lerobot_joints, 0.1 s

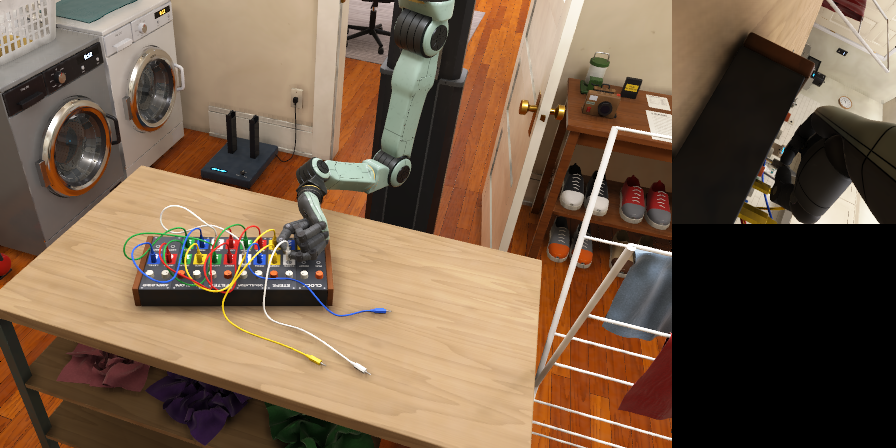R joints 28 2 113 56 -53 -131, 662 -154 89, 89 -39 -22, 41 91 2, 0, tips 23 43 129, 25 66 131, 8 54 75, -14 52 67. Torso joints 600. Base. Camera 1662 220 993, -77 -20 -60, -30 95 6
{"j1.pos": 28.3, "j2.pos": 1.7, "j3.pos": 112.9, "j4.pos": 55.5, "j5.pos": -53.4, "j6.pos": -130.6, "grip.pos": 0, "thumb_x.pos": 23.0, "thumb_y.pos": 42.7, "thumb_z.pos": 128.6, "index_x.pos": 24.9, "index_y.pos": 65.7, "index_z.pos": 131.5, "middle_x.pos": 8.4, "middle_y.pos": 54.0, "middle_z.pos": 75.3, "ring_x.pos": -13.6, "ring_y.pos": 51.7, "ring_z.pos": 67.0, "t1.pos": 599.9, "forward.pos": 0.0, "left.pos": 0.0, "turn_left.pos": 0.0}

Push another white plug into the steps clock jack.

{"j1.pos": 28.7, "j2.pos": 1.3, "j3.pos": 113.9, "j4.pos": 55.5, "j5.pos": -53.9, "j6.pos": -130.4, "grip.pos": 0, "thumb_x.pos": 26.3, "thumb_y.pos": 63.6, "thumb_z.pos": 116.1, "index_x.pos": 29.2, "index_y.pos": 45.2, "index_z.pos": 116.9, "middle_x.pos": 8.4, "middle_y.pos": 54.8, "middle_z.pos": 74.9, "ring_x.pos": -13.6, "ring_y.pos": 51.6, "ring_z.pos": 67.1, "t1.pos": 600.0, "forward.pos": 0.0, "left.pos": 0.0, "turn_left.pos": 0.0}
